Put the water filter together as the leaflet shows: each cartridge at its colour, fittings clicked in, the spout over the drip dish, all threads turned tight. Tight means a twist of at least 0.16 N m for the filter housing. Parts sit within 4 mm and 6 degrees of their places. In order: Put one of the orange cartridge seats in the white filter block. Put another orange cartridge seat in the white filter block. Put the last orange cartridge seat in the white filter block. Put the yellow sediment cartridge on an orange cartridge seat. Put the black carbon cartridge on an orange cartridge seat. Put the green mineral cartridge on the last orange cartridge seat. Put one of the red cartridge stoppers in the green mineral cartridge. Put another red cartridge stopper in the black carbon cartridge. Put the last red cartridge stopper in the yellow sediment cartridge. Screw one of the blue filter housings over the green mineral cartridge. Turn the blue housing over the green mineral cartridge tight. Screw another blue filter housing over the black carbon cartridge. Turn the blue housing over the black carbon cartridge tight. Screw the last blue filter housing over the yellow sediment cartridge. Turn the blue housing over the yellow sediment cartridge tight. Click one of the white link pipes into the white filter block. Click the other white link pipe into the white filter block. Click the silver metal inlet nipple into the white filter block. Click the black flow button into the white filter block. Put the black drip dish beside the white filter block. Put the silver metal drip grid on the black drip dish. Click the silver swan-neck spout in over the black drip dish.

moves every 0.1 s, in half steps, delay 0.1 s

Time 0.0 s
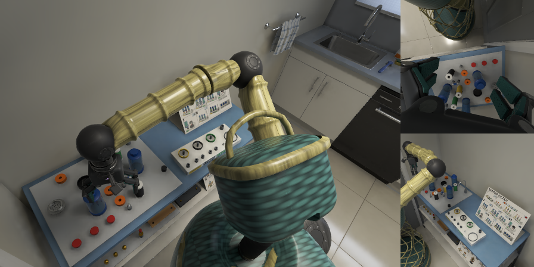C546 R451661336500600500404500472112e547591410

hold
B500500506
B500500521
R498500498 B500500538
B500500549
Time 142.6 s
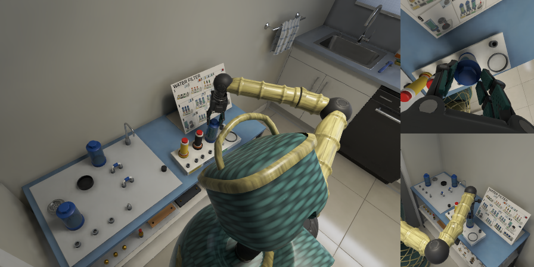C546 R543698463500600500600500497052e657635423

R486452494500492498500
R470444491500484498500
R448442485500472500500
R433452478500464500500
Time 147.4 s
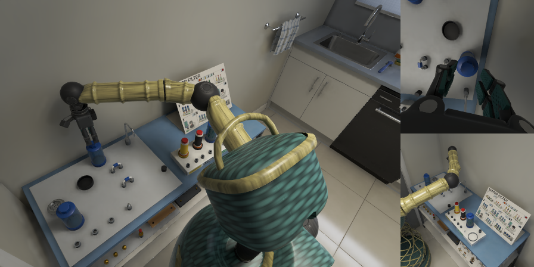C546 R401694417500600500446500584052e521633426

R500526500500508500500
R502526500500508500500
R502526500
R500524498
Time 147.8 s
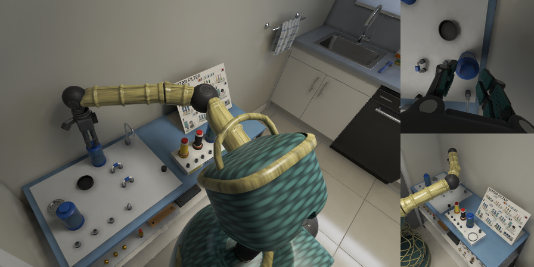C546 R401699417500600500451500587052e521636427

R498520500
R500516500
R502512498
R500506498
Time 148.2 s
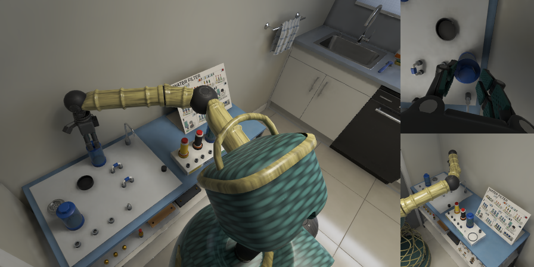C546 R401704417500600500451500587052e521639428

R500502500
hold
R500500500500502500469
hold
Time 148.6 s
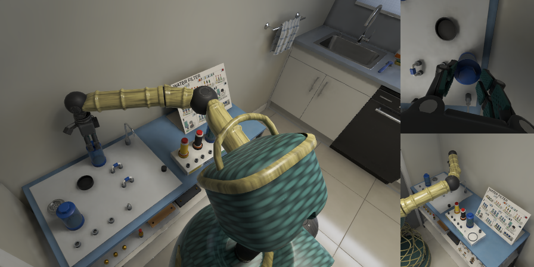C546 R401705417500600500451500587052e521639428

hold
hold
hold
hold
R502486500
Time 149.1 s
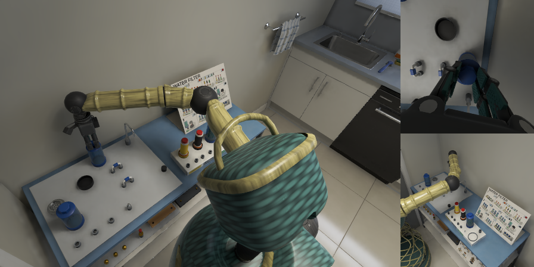C546 R401705417500600500452500588035e521639428

R506470500500498500500
R518454498500492500500
R534446497500484500500
R552438497500474500500
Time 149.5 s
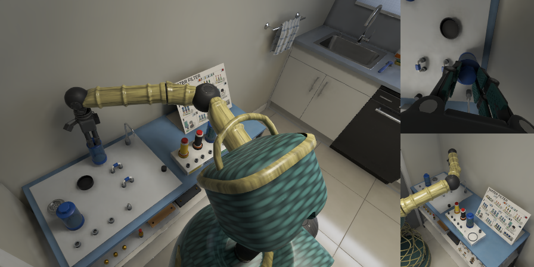C546 R404697417500600500448500586035e523636428

R570438498500466500500
R580440498500464500500
R584444498498464498500
R586448498498464498500
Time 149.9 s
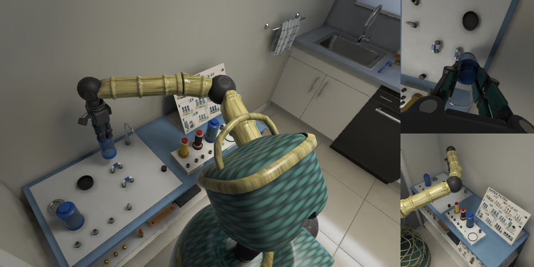C546 R419684417499600501429499570035e537629433

R588452496498462498500
R590454496498462498500e581490520
R590458500500464498500e582494518
R592460504500464498500e584496516
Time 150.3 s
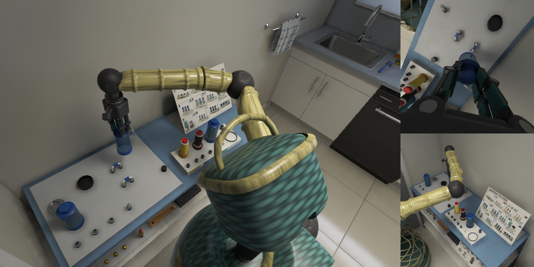C546 R439674416499600500412499547035e555625438

R592462506498464498500
R592464512498464498500
R594468516500462498500
R593472520500462498500
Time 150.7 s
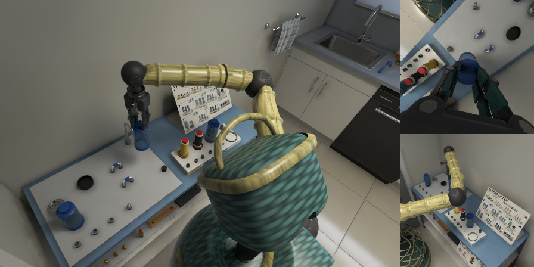C546 R459666419499600500402499521035e575624441

R593476524500464498500
R591478528498464498500e588514500
R591482532498464498500e592500492
R591488538500464498500e596486485
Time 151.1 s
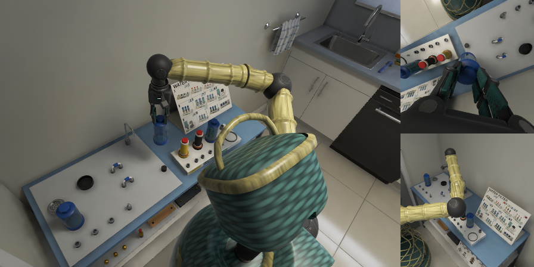C546 R479661424499600500400499493035e595625442

R589488542500464498500
R589492544500464498500
R587498548500464498500
R587500548500464498500e587500474
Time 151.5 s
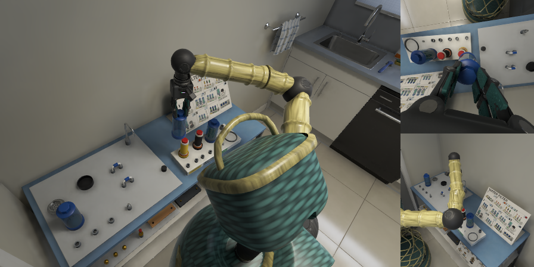C546 R499659434500600500406500466035e616625439

R583502546500464500500e583500472
R573504540500468500500
R563510536500474498500
R547514527500482498500
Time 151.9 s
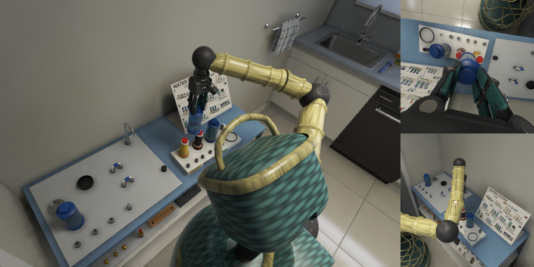C546 R517660444499600500418499443035e634628434

R532514517500490500500
R518512508
R508510504
R502508502
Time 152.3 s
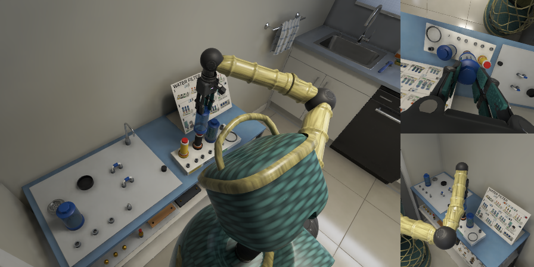C546 R524663448499600500422499437035e641631431

R500504500
hold
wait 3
R498498498
hold
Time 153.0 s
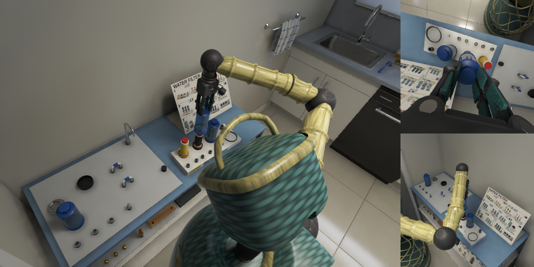C546 R524665448500600500422500438035e641631431

hold
hold
R496508498500492500500
R494520498500482500500
R496528498500480498500
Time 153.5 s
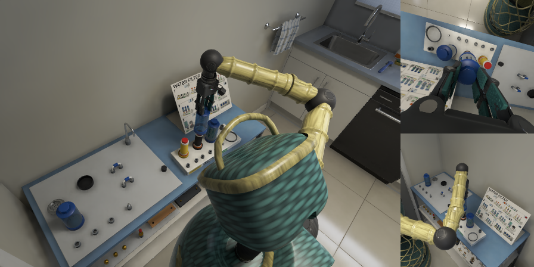C546 R523665448500600500423499436035e641632431

R498534498500482500500
R500540498500480500500
R500542500500480500500
R498542500500480500500
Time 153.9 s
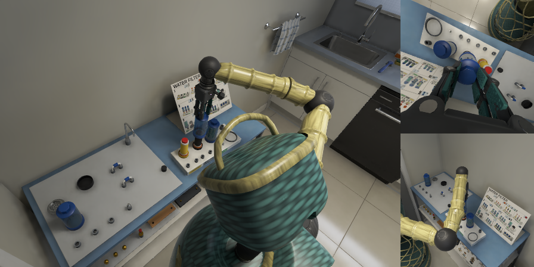C546 R523673448500600500434500425035e641635432

R498542498500482500500e502526504
R500542498500482500500
R500540498500480500500
R498534498502480500500
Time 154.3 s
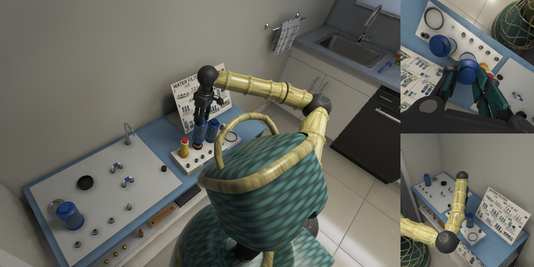C546 R523683448500600500446500416035e642640433

R498530498500482500500
R500528500500482500500
R500526500500482500500
R500522498500488500500
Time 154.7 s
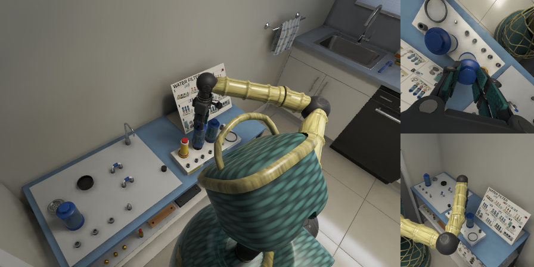C546 R523690448500600500459500409035e643643433

R498518498
R498512500
R500506500
R500502498
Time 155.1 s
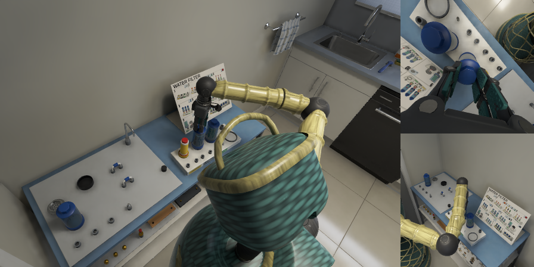C546 R523695448500600500464500407035e643644433

R500500498
hold
hold
R500500500500542500500
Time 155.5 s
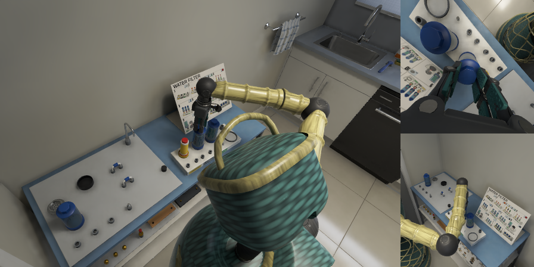C546 R523695448500600500464500407035e643644433

R498500498500584500500e500500500
R496500498500596500500
R496500498500598500500
R496500498500600500500e500496500
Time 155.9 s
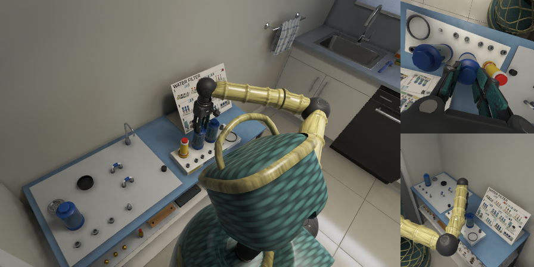C546 R524696448500600500418500443035e643644433

R496500496500598500500
R494500496500598500500
R494500496500598500500e498492500
R494500496502598500500
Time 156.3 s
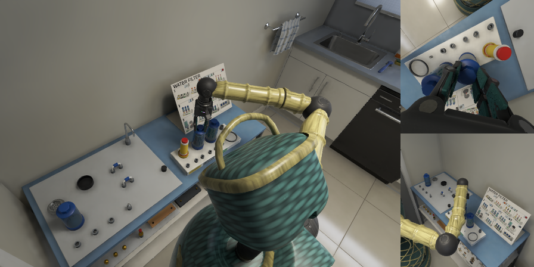C546 R524696448500600500401500515035e643642432

R494500496500598500500e500496500
R492500496500598500500
R492502498500598502500
R492502498500600502500e498496500
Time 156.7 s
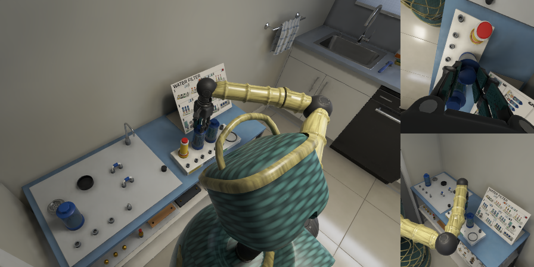C546 R524696448501600500438500578035e643641432

R492502498500600502500e500500500
R490502498500600502500e500496500
R490502498502602502500e498494500
R490502500502604502500e498494500
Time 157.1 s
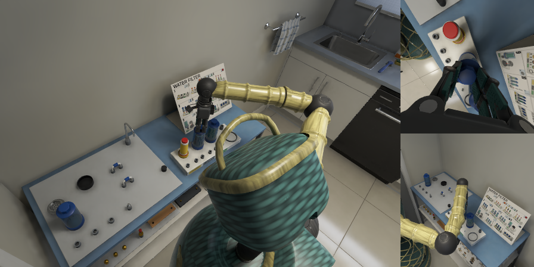C546 R524696448501600499510500600035e643639432

R490502500502604502500e498494500
R490502500502604502500e496494500
R492502500502602500500e496492500
R492502502504602500500e496490500
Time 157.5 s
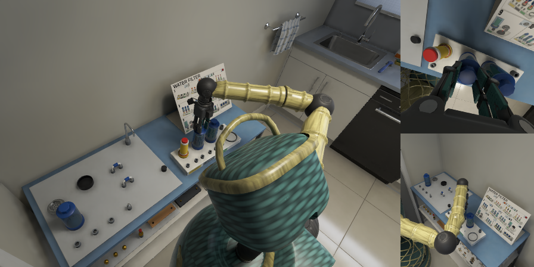C546 R524696447500600499578501563035e643638432

R492500502504602500500e496490500
R492500502502602500500e496490500
R492500502502604498500e492488502
R492500502502604498500e492488502
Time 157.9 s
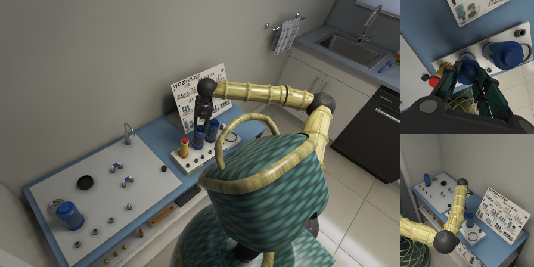C546 R524696447500600499599500489035e644636431

R494500502502588498515
R494500502500550500500
R496500500500516500500
hold
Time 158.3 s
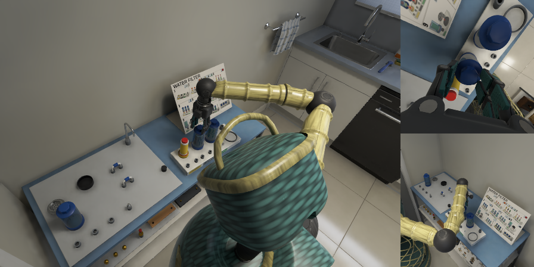C546 R523696448500600500581500441050e643634431

R500498498500486500500
R498498498500446500500
R498496500500412498500e496508504
R500498500500400498500
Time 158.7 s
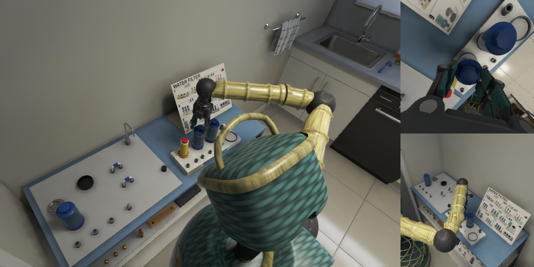C546 R523696448500600500594500466050e643634431

R500500500500398500500
R498500498500396500500e502514502
R498498498500398500500
R500500500500398500500
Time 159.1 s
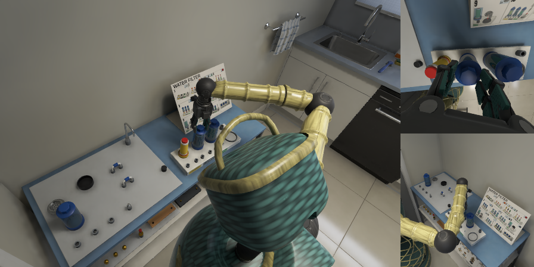C546 R523696447500600500591500542050e643637432

R500498500500398500500
R500500500500396500500e500512502
R498500500500398500500
R500502500500398500500
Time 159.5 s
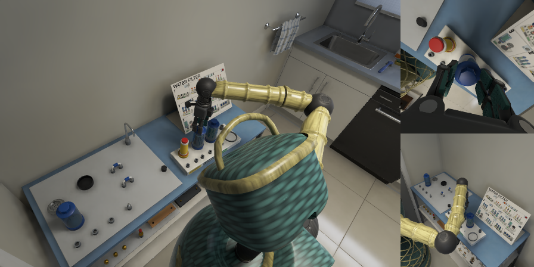C546 R523696448500600500534500594050e643638432

R500498498500398500500e498512502
R500498498500398500500
R500500500500398500500
R500500500500400498500
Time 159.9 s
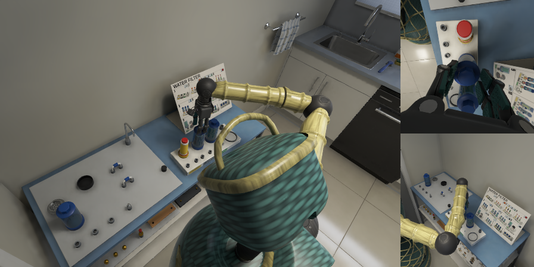C546 R523696448500600500458500591050e643641432

R498500498500400498500e500508502
R498500498500400500500
R500500500500402500500
R500498500500402500500e498510502
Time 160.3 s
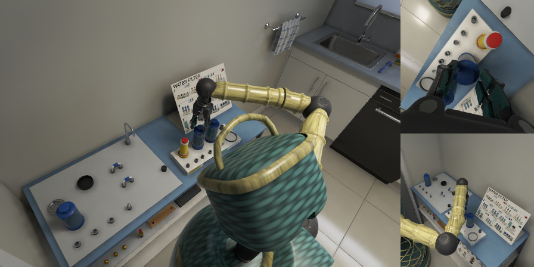C546 R523696448500600500407500536050e643642432

R498498500500402498500
R500500500500402498500
R500500500500402500500e502508500
R500500498500402500500
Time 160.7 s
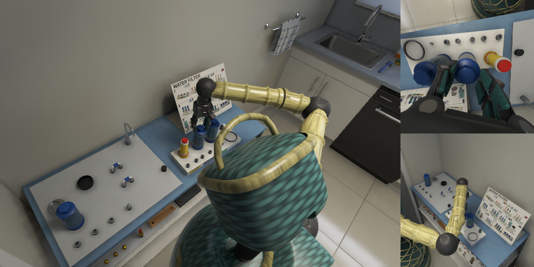C546 R523696448500600500407500462050e643643433

R498500498500402500500
R498502500500404500500e498510502
R500502500500426500500
R500502500500464500500
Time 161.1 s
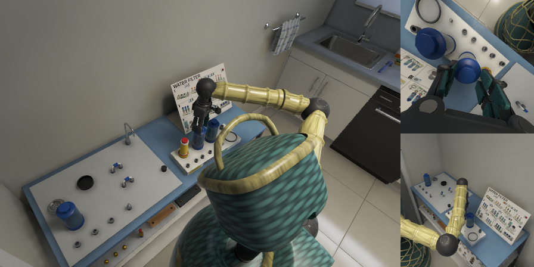C546 R523696448500600500456500410050e643645433

hold
hold
R498498498500500500472
hold
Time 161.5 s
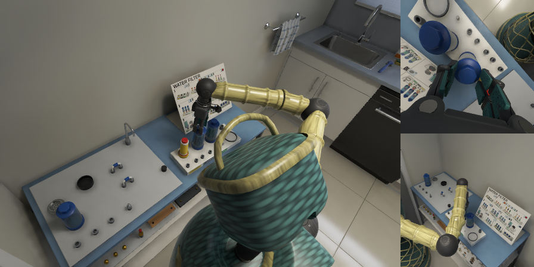C546 R523696448500600500464500407050e643645433

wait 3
R500500498
hold
hold
R500500498500542500500
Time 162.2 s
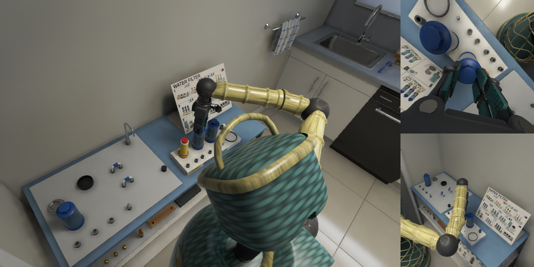C546 R523696448500600500464500407035e643645433

R500500498500584500500e498496500
R498500496500598500500
R498500496500600500500
R498500494500600500500e498498500
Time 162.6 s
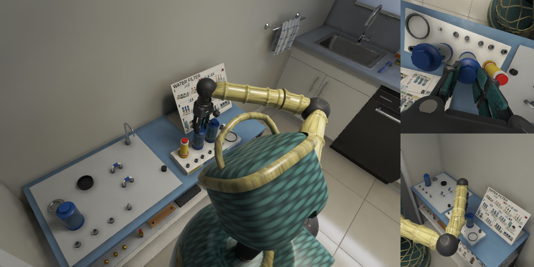C546 R523696448500600500418500443035e643644433

R496500494500598500500
R496500494498600500500
R494500494498600500500
R494500494500598500500e496498502
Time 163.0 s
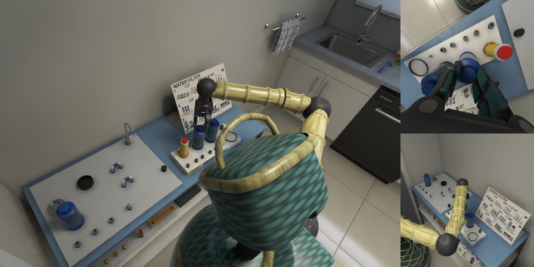C546 R524696448500600501401500514035e643643432

R492500494500598500500
R492500494498600502500
R490500494500600502500
R490500496500600502500e500498500
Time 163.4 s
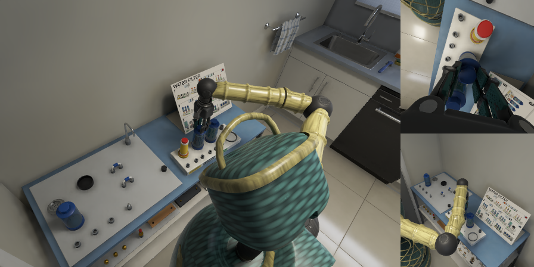C546 R524696448501600500438500578035e643641432

R488500496500598502500e498504502
R488500498500598504500
R488502498502602504500
R488502500502604504500
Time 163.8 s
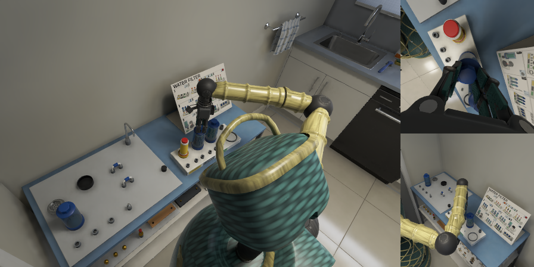C546 R525696448501600500508500600035e643640432

R488502500502604504500e498498500
R488502502502604502500e500496500
R488502502504602502500e498494500
R490502504504604502500e496494500
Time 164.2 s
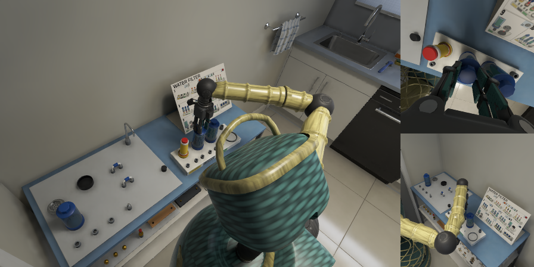C546 R524696447501600499576500565035e643638432

R490500504504604502500e498492500
R492500504502604502500e496494500
R492500504502604500500
R492500504502604500500
